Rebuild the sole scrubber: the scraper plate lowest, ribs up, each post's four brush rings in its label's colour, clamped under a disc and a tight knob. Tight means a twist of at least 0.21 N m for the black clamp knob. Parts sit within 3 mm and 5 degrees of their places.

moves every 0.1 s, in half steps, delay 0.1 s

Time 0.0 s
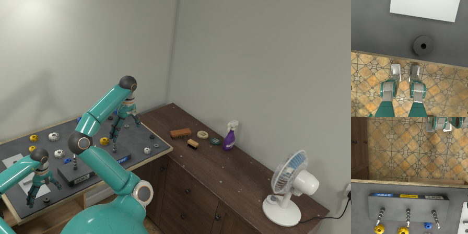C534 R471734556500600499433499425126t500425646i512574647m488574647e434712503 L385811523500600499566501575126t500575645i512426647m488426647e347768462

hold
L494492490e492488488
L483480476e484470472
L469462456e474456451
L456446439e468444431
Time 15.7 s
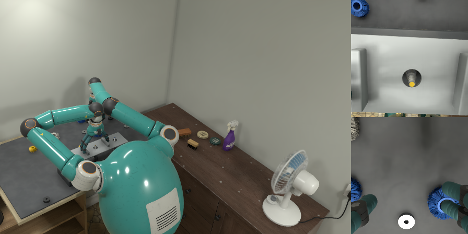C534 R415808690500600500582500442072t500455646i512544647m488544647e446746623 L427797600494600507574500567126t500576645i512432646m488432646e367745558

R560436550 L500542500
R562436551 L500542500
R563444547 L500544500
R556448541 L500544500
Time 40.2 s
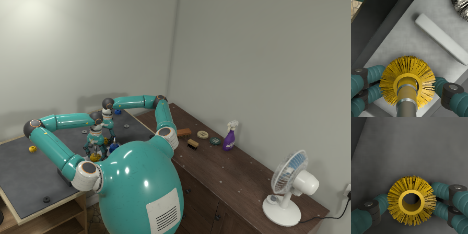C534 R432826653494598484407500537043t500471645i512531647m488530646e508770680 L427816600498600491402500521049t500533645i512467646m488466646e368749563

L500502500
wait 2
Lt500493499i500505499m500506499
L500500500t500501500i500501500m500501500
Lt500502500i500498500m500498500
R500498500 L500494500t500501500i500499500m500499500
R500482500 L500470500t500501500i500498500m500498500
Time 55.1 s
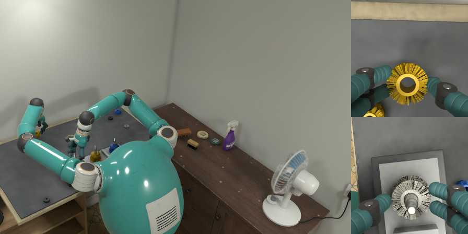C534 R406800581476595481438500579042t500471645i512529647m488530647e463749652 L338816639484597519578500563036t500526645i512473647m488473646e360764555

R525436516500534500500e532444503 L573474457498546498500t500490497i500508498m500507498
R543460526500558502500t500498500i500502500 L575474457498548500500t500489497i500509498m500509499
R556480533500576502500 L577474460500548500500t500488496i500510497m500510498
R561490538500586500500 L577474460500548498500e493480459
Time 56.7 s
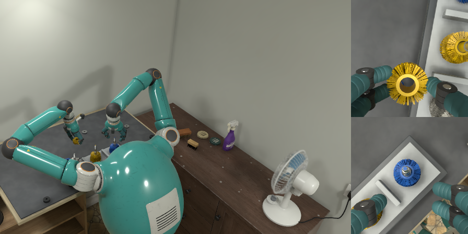C534 R455786613505594534599500483050t500466645i512533646m488533646e497712650 L407792603517597517570501428035t500526645i512474646m488473647e356752534

R560510544502590498500e541522538 L558480468498536500500t500492498
R560522544502590498500 L548484476500530500500
R562538545502590498500 L530490484500520500500m500507498
R562550545502588498500 L514494493
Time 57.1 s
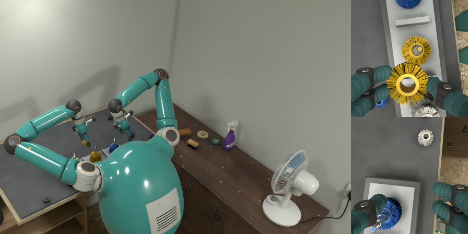C534 R469790622527594523565500424050t500466645i512533646m488533646e508717659 L419788596521597512549501413035t500526645i512473647m488473647e357750538

R561560547500588498500
R561562547500590498500e584544535
R563562547500590498500e596548528
R564560545500588500500e610558523
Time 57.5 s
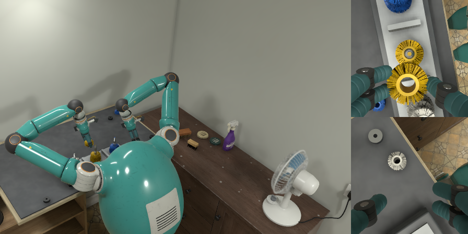C534 R482802631537593503510499401050t500466645i512533646m488533646e521725665 L420788596521597512547500412035t500526645i512473647m488473646e357750538

R559556540502578500500e604556511
R549552529502562498500e582546502
R531536515500538498500
R511514505500516500500
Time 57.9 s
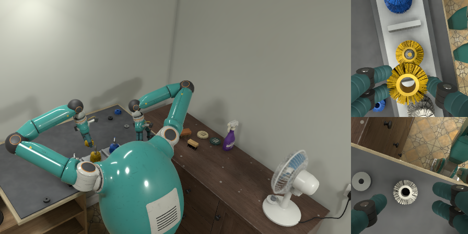C534 R495815639533593481450500414050t500466645i512533646m488533646e545738668 L420788596521597512547500412035t500526645i512473647m488473646e357750538

hold
hold
hold
R498520502t500502500i500499500m500499500 L521504509
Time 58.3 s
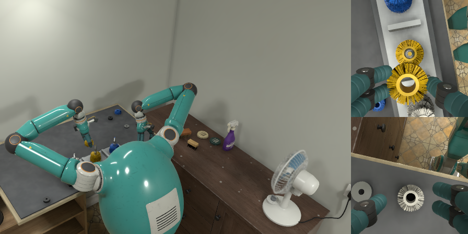C534 R496816639532593480447500415050t500466645i512533646m488533646e546738668 L420787596521597512547500412035t500526645i512473647m488473646e357750538

R498538502t500505499i500496499m500496499 L539506519
R498540500t500501500i500499500m500499500 L537512519
R498534500t500504500i500496500m500496500 L524516512
R498524500t500502501 L511528505
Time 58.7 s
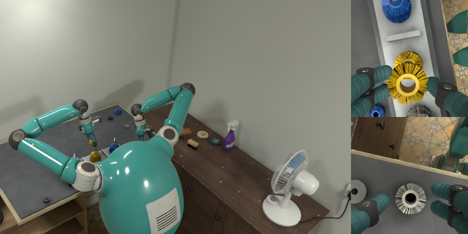C534 R495822639532593480447500415045t500469645i512531646m488531646e543740670 L426789599521597512547500412035t500526645i512473647m488473646e359750545

R498514500t500510500i500489500m500489500 L502536500e496516501
Rt500503500i500498500m500498500 L500540500e493518496
Rt500508498i500494499m500493499 L500540500e495516497
Rt500512496i500491497m500488497 L500540502
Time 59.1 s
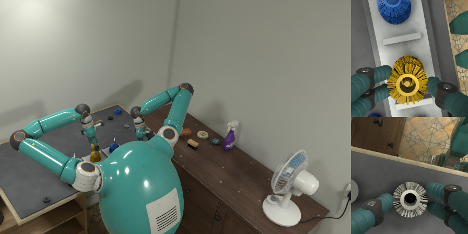C534 R495826639532593480447500415034t500475645i512525646m488527646e541741671 L427797599521597512547500412035t500526645i512473647m488473646e358754546

Rt500513496 L500538500
Rt500508498i500492498m500493499 L500530500
Rt500509497i500491498m500492498 L500518500
Rt500508498i500492499m500493499 L500510500
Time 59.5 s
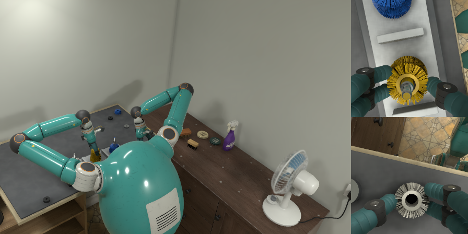C534 R495826639532593480447500415029t500478644i512524646m488524646e541741671 L427805599521597512547500412035t500526645i512473647m488473646e358757546

Rt500507498i500493499m500494499
Rt500506499i500494499m500495499 L500500500
Rt500508498i500493498m500494499
R500496500t500507498 Lt500494498i500505499m500505499
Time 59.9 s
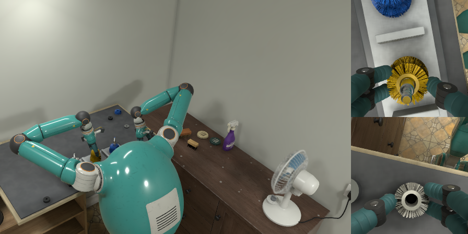C534 R495826639532593480447500415029t500477645i512524646m488524646e541741671 L427805599521597512547500412035t500526645i512473647m488473646e358758546

R498474500500496500500t500509497 Lt500498500i500502500m500502500
R491446496500488500500t500507498i500494499m500495499 L500498500t500501500i500499500m500499500
R469430481500464500500 L500496500t500502500i500498500m500498500
R446426465500438498500e410438492 L500494500t500500499i500499500m500499500
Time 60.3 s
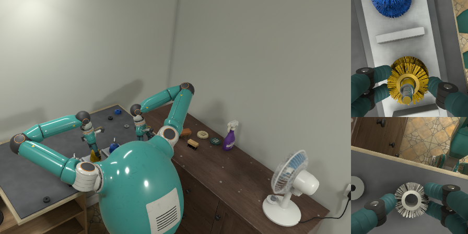C534 R494820639532593481450499413029t500478645i512524646m488523646e542739670 L427805599521597512547500412037t500527646i512473647m488472647e358757546

R433426452500420498500t500508497i500492498m500493498e382428480 L498474500t500501500i500499500m500499500
R428426445500412500500t500510497i500491497e380432467 L498448500t500506500i500495500m500495500
R431426442500410500500m500492498e391440457 L494430501
R433428442498408500500t500512496i500489497m500491497e405448450 L481428504500496500500m500496500
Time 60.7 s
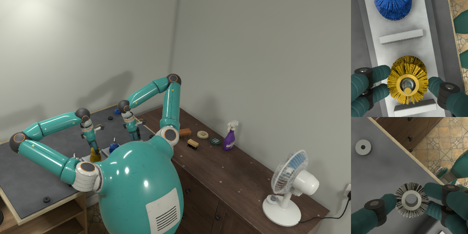C534 R479801628537593505514500401029t500478645i512523646m488523646e513721662 L427797600521597512547500412044t500531645i512470647m488469647e359752545

R433434444498408500500m500491498e417460449 L450452511498492500500
R430440445500410500500e427468451 L420480519498488502500
R432462446500410500500e430480456 L401510523500484502500
R434482446498410500500e433492460 L394530525500482502500
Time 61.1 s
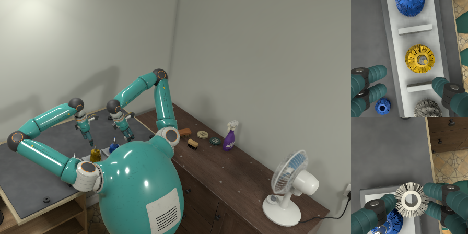C534 R463787616525593528575500433028t500478645i512523646m488523646e496714651 L414789602520597512554500416050t500534645i512467647m488467647e357752538

R434494448498408500500e438500466 L392538525499482504500
R434500448500408500500 L390540525499482504500t500501500
R434500448500408500500 L390538525499480504500
R435500451498408500500 L390538525498480502500
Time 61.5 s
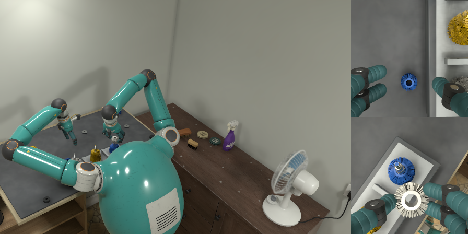C534 R448786605501593538600500498028t500478645i512523646m488523646e483715645 L390797608517598514565500424050t500534645i512467647m488467647e354758532

R435500451498408500500e464520494 L392538525498482502500
R433502452500410502500e468522497 L392540525499482504500
R433502450500408502500e470530506 L392538525499482504500
R435500451498408500500e471538512 L392540525499482504500
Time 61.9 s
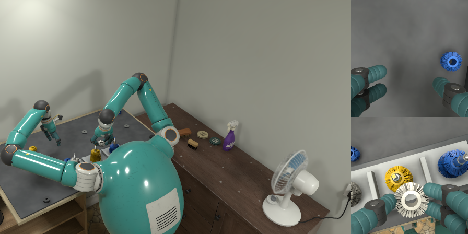C534 R435786595480593531583500555028t500478645i512523646m488523646e477719644 L368804612514598514574499433050t500535645i512467647m488467647e354761531

R432500454498408500500e472542514 L393538527499482504500
R434502455500410502500 L398538526499482504500
R447504463500426502500 L418538520500486502500
R461506473500446500500 L444530514500490502500
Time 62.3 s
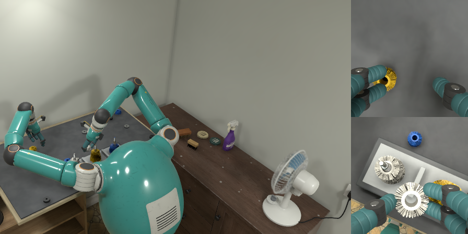C534 R418786583464593508522500598028t500478645i512523646m488523646e468730646 L342814618511598514583499444051t500535645i512467647m488467647e354767539

R479504485500470502500 L472516508
R495502495500490502500t500508498i500493499m500494499
R500500500
Ri500493498 L500498500
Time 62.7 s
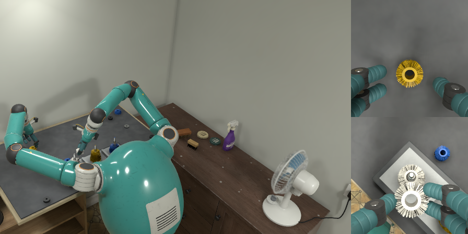C534 R414787580463593501503500600028t500478645i512523646m488523646e467733647 L337817619510598514585499447051t500535645i512467647m488467647e355768541

R496502501m500494498 L500502500i500501500
R479504501 L500518500t500496500i500504500m500503500
R465506502 L502536500t500497500
R465512502 L502540500i500502500
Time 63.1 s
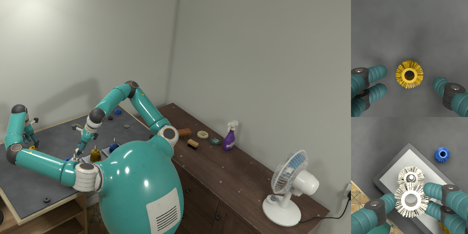C534 R412787580462593501503500600029t500477645i512523646m488523647e466733646 L337819619509598515585500447050t500534645i512468647m488467647e355768540

R475518503 L502536500t500494499i500505499m500506499
R487526501 L502524500t500493500i500506500m500507500
R498534500 L502514500t500490500m500510500
R500538498 Lt500496500i500505500m500504500
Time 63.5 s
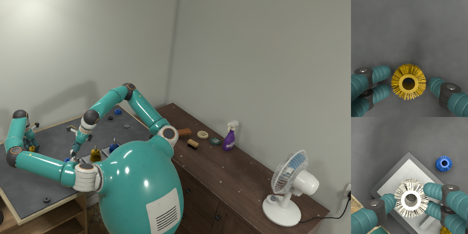C534 R406792581463593501503500600029t500477645i512523646m488523646e463737646 L337827619509598515585500447036t500527645i512474647m488474646e354772540

R500536500 Lt500496500i500505500m500505500
R500528500 Lt500498499i500502499m500502499
R500518500 Lt500493498i500505498m500506498
R500510500 Lt500488496i500509497m500509497
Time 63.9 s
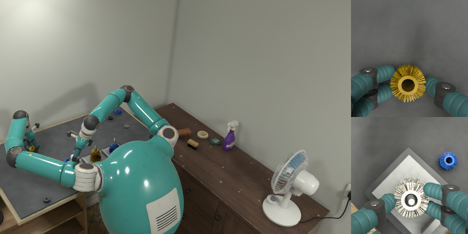C534 R406799580463593501503500600029t500477645i512523646m488523646e461740646 L337827619509598515585500447031t500524645i512476647m488476647e354772540

Lt500487496m500510497
Rt500510497i500492498m500493498 Li500509498
Rt500511496i500491497
Rt500509497i500493498m500494498 L500496500
